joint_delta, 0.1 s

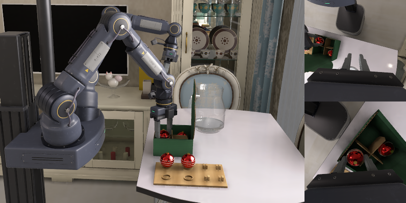R joints -46 55 -19 95 -2 43 81, 429 41 836, 0 0 -100, 72 69 0, 54. L joints 51 28 52 83 -29 92 13, 421 347 1012, -21 -22 -95, -17 97 -18, 24. Torso joints 485. Base. Camera 451 -1414 1413, -5 96 -29, 100 5 1

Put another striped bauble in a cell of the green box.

R508524503499503474499496
